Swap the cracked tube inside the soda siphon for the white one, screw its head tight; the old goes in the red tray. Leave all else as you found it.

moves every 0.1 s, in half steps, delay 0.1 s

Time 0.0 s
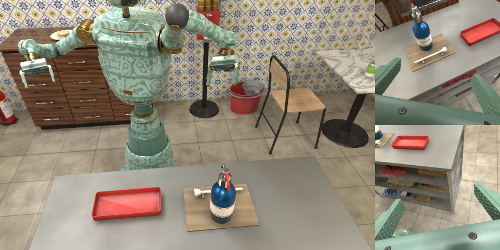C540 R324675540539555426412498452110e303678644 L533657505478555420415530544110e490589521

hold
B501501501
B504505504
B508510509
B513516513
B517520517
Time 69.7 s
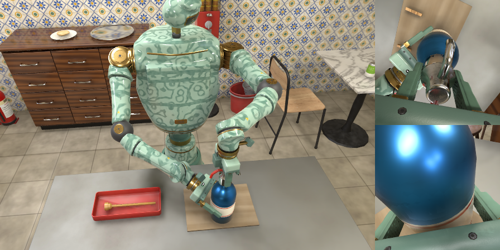C540 R535729407581538455452500412091e431686467 L529693408499600500509500400045e573641466

L506500501501522498500
L506500501
hold
hold
L503500502500498496523
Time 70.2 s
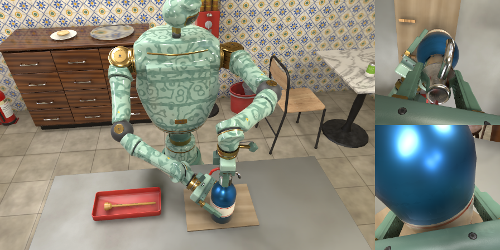C540 R535729407581538455452500412091e431686467 L529693408499600500494500400045e573642466

hold
L506500501501500498500
hold
L500486500
L499462502
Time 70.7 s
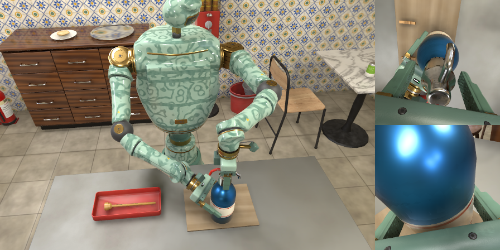C540 R534729406581537455452500413091e431686467 L530693408500600500494500400068e573642466

L499440502500490500500
L500428500500476500500
L500436500500448500500
L500456500498412499500
L499478502498388499500
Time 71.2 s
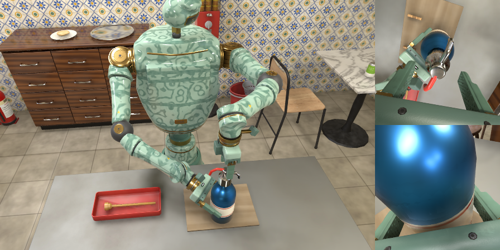C540 R534729406581537455451500413091e431686467 L529678408500600500520500402068e572632466

L500490500499378502500
L500496500499378502500
L500498500497378501500
L499500502498378499500
L501500503499378502500e493462508
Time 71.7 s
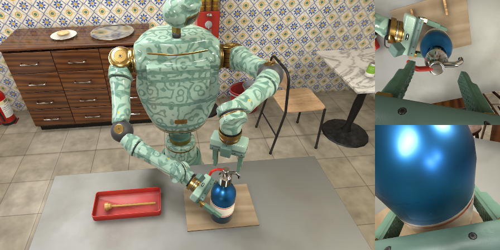C540 R534729406581537455451500413091e431686467 L529676408500600500599500483068e571622467

L502498501499378502500
L502498501497378501500
L500504500497378501500
L500512500497378501500e494492499
L500530500500396500500e495506497
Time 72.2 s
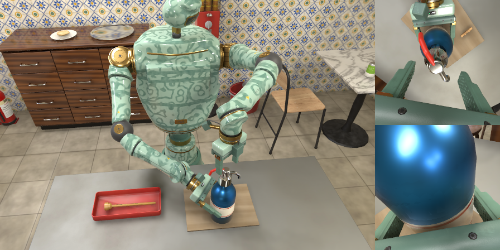C540 R534729406581537455451500413091e431686467 L529677408500600499568501573068e569615469

L499556502500428500500
L499570502500460500500
L499566502
L499546502499496502500
L499522502
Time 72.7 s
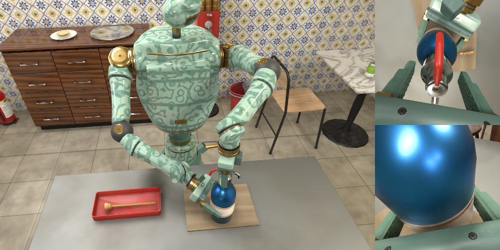C540 R534729406581537455451500413091e430686467 L529692408500600500528500596068e568621467

hold
hold
L500498500498502499460
L500498500498500499460
L501498503500500500460
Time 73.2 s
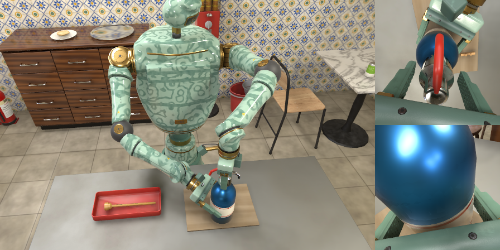C540 R534729407581537455452500412091e430687467 L529693408500600499528501596045e569621467

L501500503502500501460
L501500503502504501490
L499500502501522498490
L499500502501548498490
L501500503503580499500
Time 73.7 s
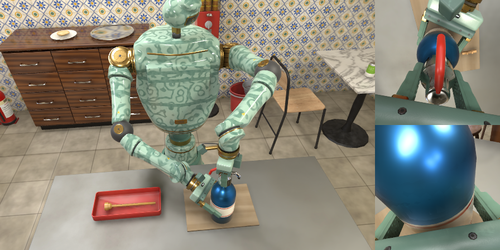C540 R534729406581537455452500413091e430687467 L529693407500600499538501593045e569622467

L501500503503602499500
L500500504503614499500
L500500504504616497500
L502500505504616497500
L502500505505618496500e501520498
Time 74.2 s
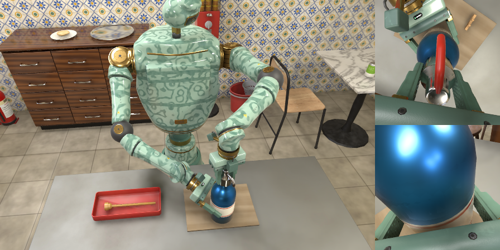C540 R534729407581537455452500412091e430687467 L529693407499600498597501526045e572628466

L502500505505618496500
L503500504505618496500
L503502504505616496500
L504500505503616495500
L504500505503616495500
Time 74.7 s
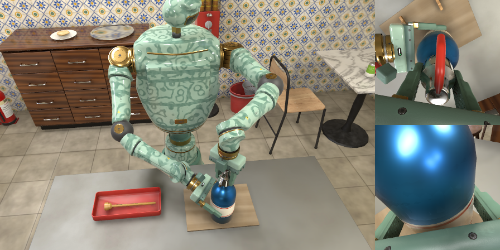C540 R535729407581537455452500412091e431686467 L529693407498600499571501430045e573635466

L503500502503618495500
L503500502503618495500
L503500502500618496500
L503500502500616496500
L503500502500616496500
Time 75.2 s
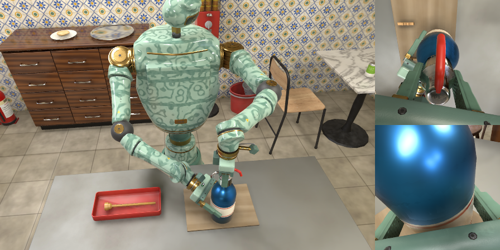C540 R535729407581537455452500412091e431686467 L529693408499600500475500403045e573642466

L503500499500616496500
L503500499499618497500
L502500501499616497500
L502500501499616497500
L500500500499616497500
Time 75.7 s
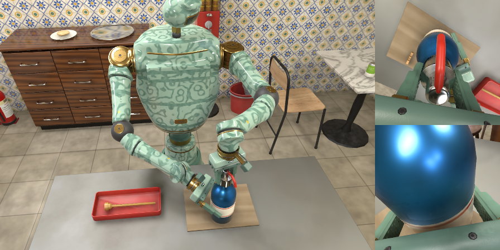C540 R535729406581537455451500413091e431686467 L529693408499600500402499483045e571649466

L500500500499616497500
L500500500501616498500
L500500500501612498500
L500500500501592498500
L497500501499566497500
